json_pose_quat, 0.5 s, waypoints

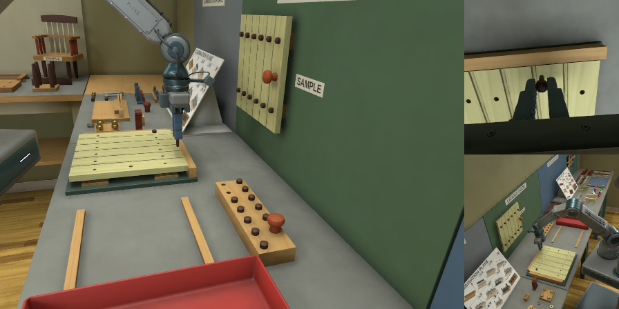R 536 212 909, 0 0 -100, 22 -98 1, 13. Base. Camera 581 -662 1212, 11 92 -38, 99 -10 5
{"arm": {"position": [0.536, 0.212, 0.909], "rotation": [0.002, 0.994, 0.109, 0.001], "gripper": 0.013}, "base": [0.000, 0.000, 0.000]}

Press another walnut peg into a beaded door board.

{"arm": {"position": [0.478, 0.309, 0.910], "rotation": [0.001, 0.994, 0.109, 0.000], "gripper": 0.000}}
